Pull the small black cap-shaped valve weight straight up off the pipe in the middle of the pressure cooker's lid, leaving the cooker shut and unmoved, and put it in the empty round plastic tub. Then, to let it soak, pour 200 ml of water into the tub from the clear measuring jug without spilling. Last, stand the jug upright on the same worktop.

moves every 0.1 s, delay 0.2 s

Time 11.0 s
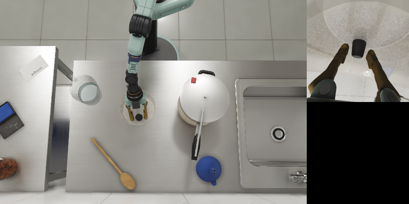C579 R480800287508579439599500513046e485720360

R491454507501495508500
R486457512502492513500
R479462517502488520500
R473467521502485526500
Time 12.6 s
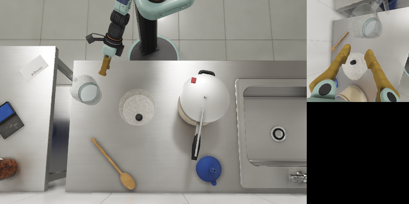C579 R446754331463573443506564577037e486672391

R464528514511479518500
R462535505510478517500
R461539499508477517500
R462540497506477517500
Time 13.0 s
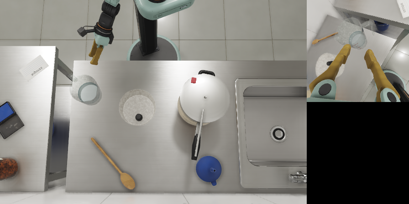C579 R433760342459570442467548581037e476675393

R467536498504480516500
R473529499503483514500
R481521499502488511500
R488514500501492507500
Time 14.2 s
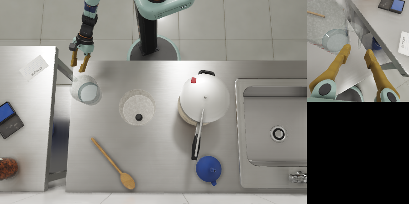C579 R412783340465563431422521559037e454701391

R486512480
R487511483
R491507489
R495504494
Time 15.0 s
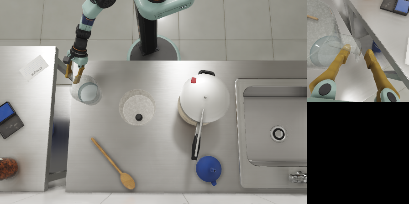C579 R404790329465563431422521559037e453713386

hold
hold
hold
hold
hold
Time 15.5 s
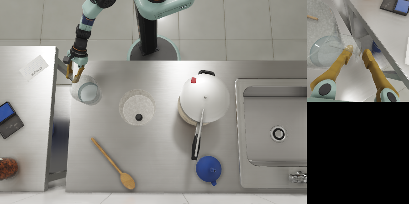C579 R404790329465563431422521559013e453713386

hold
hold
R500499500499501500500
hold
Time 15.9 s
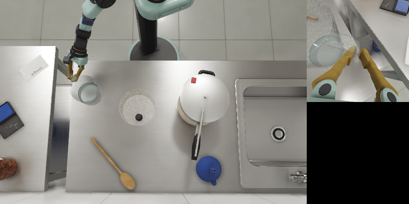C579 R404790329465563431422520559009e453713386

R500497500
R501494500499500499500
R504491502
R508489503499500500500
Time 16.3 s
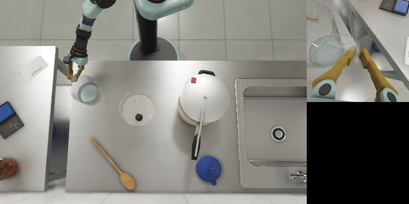C579 R404789329464563431422520559009e453713386

R514487504500499501500
R521485505502499502500
R528482506503498504500
R533481506504498506500
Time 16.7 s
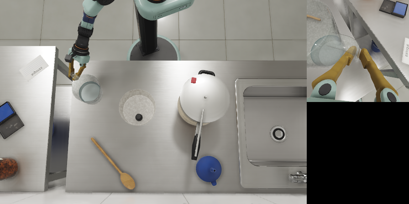C579 R408785330463564432421517559010e454707386

R537482506506498507500
R539483505508498509500
R536482503509498510500
R532482501510499510500
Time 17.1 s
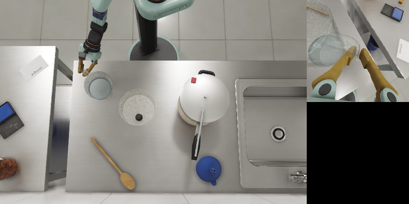C579 R421778333457566438419503559010e462694384

R526481499509499510500
R521482497508499510500
R515482495508499510500
R511482494508499509500
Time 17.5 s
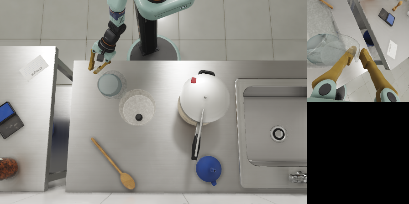C579 R433771334447567448420480556010e474685380

R508483494506500508500
R506486494504500507500
R505489496503500505500
R504491497503500503500
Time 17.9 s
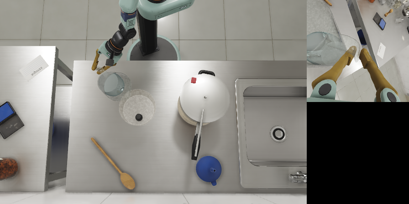C579 R437764332438564455424462552010e483681379

R503493498502500502500
R503495498
hold
R501499500500500500500
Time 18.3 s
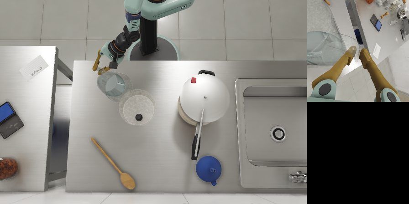C579 R439761331434563458426455550010e487680378

R500499501
R501499501499500499500
hold
hold
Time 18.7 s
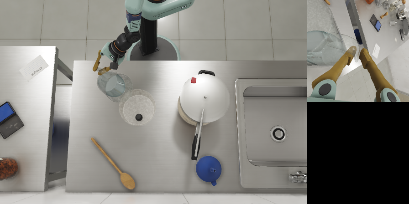C579 R439761330434563459426455550010e487680378

hold
R501497500500499500500
R501496500501499500500
R502495499503499501500
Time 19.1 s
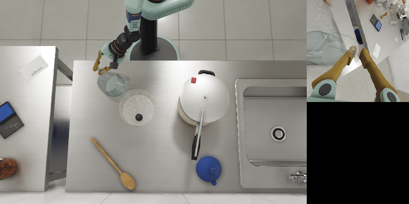C579 R439761330434563459426455550010e487680378

R503493498504499503500
R505491496504499504500
R507490495505499505500
R507491496506499505500
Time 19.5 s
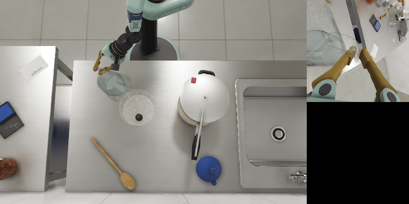C579 R439760330433563461426451547010e488679378

R507492496506499505500
R506493496505499505500
R505494497504499504500
R504495497503500503500
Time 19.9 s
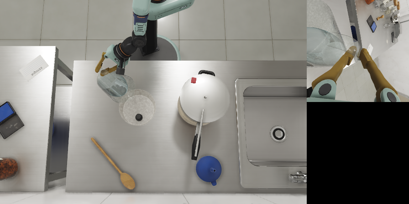C579 R442757328428561466430441541010e492679377

R504496498502500503500
R503496498502500503500
R503497499502500502500
R503497498501500502500
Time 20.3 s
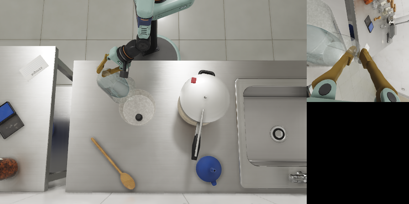C579 R444755327424558469434434536010e494680376

R503496498501499502500
R503496499502499502500
R503496499502500502500
R503496498501500502500
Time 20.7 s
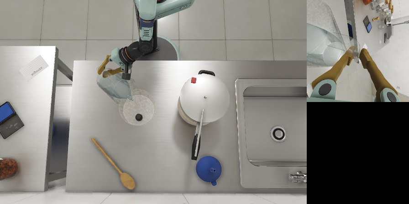C579 R445754326423556471437430534010e495681375

R503496498501500502500
R503497499502500502500
R503497499502500502500
R503496498501500502500
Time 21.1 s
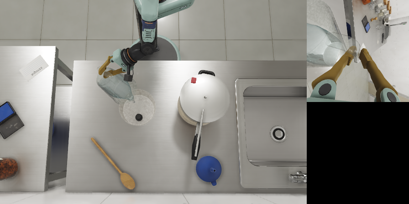C579 R446753325421554472439427532010e496682374

R503496498501500502500
R503497498502500503500
R503497498502500503500
R503497498502500502500
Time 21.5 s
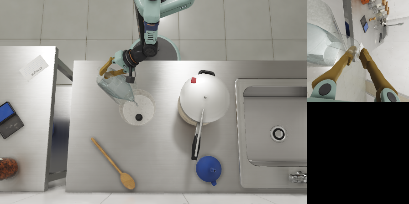C579 R447752324418552474442424530010e497683373

R503497498502500501500
R503497499501500502500
R503496498501500503500
R504497498502500502500
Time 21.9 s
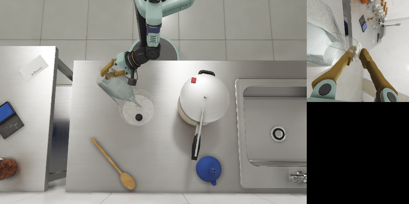C579 R448751323417550476445421527010e499684371

R504497498502500502500
R503497498502499502500
R503497498502500502500
R503496498502500503500
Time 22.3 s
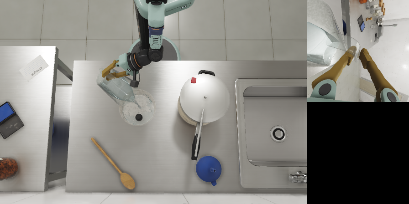C579 R449750322415547477448418525009e500685370

R504496498502500503500
R503497498501500502500
R503497498501500501500
R502498499501500501500
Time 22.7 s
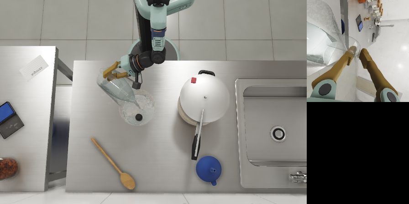C579 R450749321413545479451416522009e501687369

R501498500501500501500
R501498500
hold
hold
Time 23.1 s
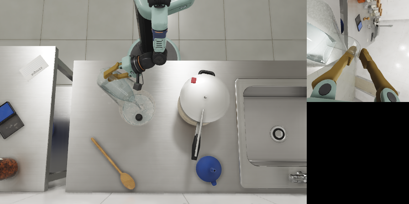C579 R451749320412544480453414520009e502687369

hold
hold
hold
hold
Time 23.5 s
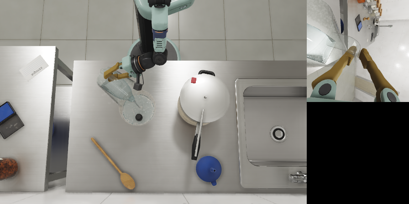C579 R451749320412544480453414520009e502687369

hold
R499501502499500499500
R497502503498500498500
R495503505496500496500
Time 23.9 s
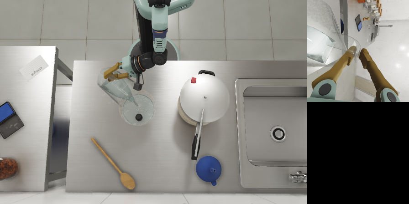C579 R451749320412544480453414520009e502687369

R492505508494500493500
R489507510492500491500
R488508511490500489500
R488510511490500488500
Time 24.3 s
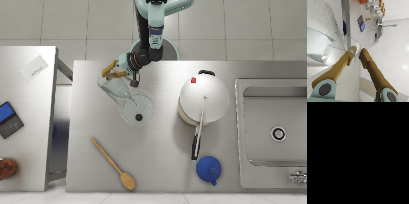C579 R449751322416549476446420526009e500685371

R489510511490500488500
R489510511489501488500
R490510510489501488500
R489512511490500488500
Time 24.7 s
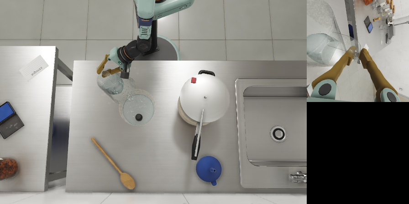C579 R444755327425558468433435537009e494681375

R488514511490500489500
R489516511489500488500
R490518511489500488500
R491520510490500488500
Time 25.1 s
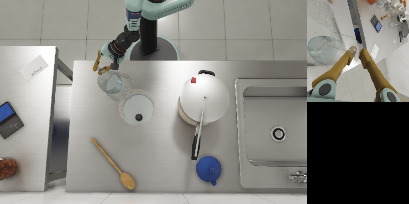C579 R439761331436565459424454545009e487679379

R492520508490500488500
R494519506490500489500
R495517505491500490500
R497512504494500492500
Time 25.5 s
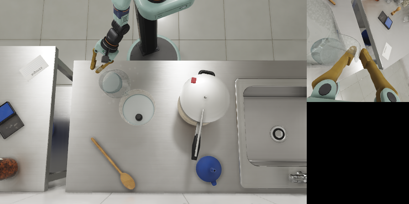C579 R435769334448568449418475551009e478682381

R499508503496500494500
hold
hold
R500499500
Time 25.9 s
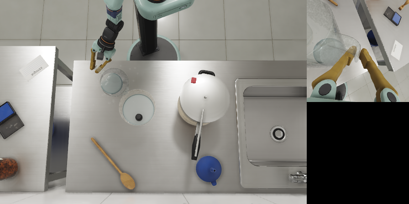C579 R433774336454569444416487552009e472685381

R500499500499500499500
hold
hold
hold
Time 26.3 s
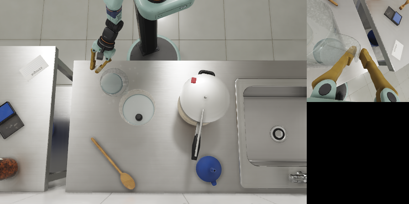C579 R433775336455569443416488552009e471686381

R500501501498500499500
R499502502497500498500
R497505503496500496500
R494508504495500494500
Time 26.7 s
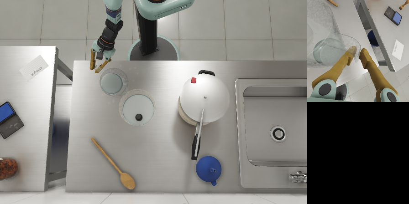C579 R433775336455568442416489552009e471686381

R492512506492500492500
R490514507490500490500
R490517507490500489500
R491518506492500490500
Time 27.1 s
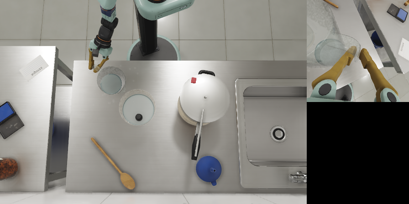C579 R430779337462567436415502553009e465690383

R494518505494500492500
R496516504495500494500
R498513502497500496500
R499509501498500498500
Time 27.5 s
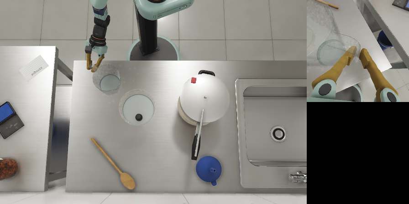C579 R427787339471564429416518551009e456699387

R500505501
R501503501
hold
R501502500
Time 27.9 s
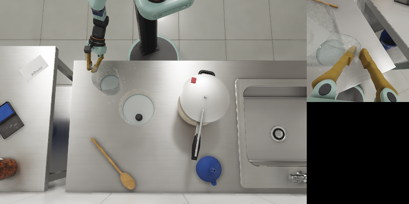C579 R426790340472563427417522551009e454704388

hold
hold
R501502499501500500528
hold
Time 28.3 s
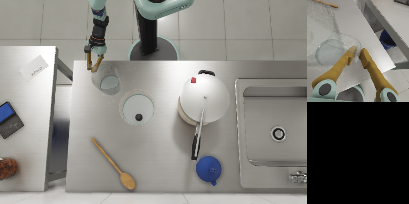C579 R426790340472562427417522551009e454704389

hold
hold
hold
hold
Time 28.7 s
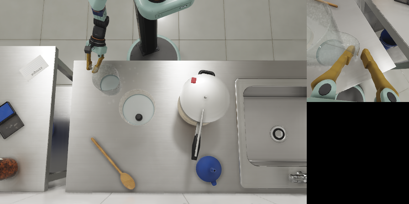C579 R426791340472563428417522551028e454704388

R501499502
R503497505
R506494510
R510491515
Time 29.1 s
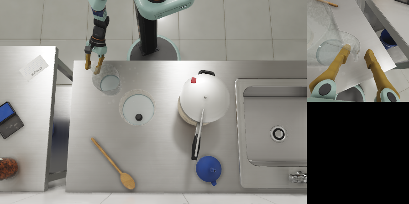C579 R427791340472563428417522551037e454704388

R512485518
R513478520
R512473519
R510470515
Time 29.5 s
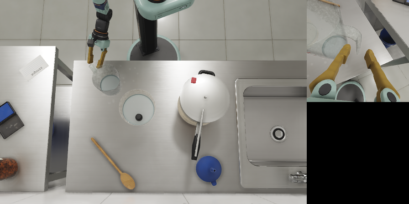C579 R431785347472563428417522551037e454699392

R507472510
R504479506
R502488503
hold
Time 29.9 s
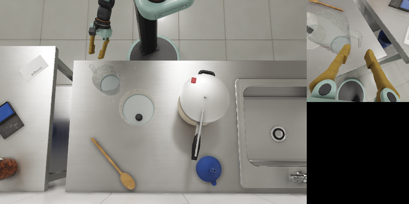C579 R434774353472563428417521551037e459687398

R500499500
hold
hold
hold
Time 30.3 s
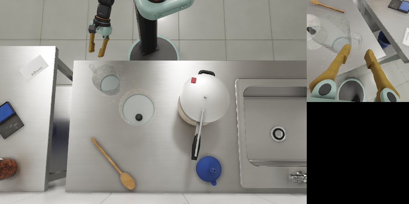C579 R434772353472563428417522551037e461685399

hold
hold
hold
hold
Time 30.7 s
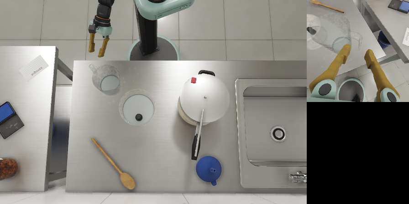C579 R435772353472563428417522551037e461685399

hold
hold
hold
hold
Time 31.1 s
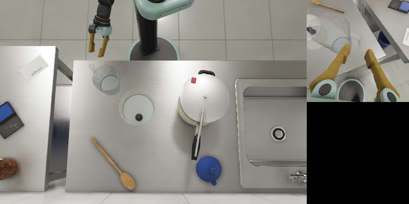C579 R435772353472563428417522551037e461685399

hold
hold
hold
hold
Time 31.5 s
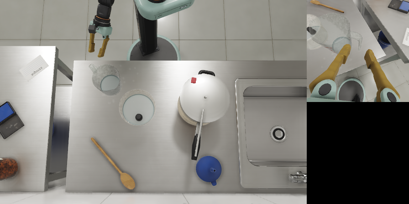C579 R435772353472563428417522551037e461685399

done
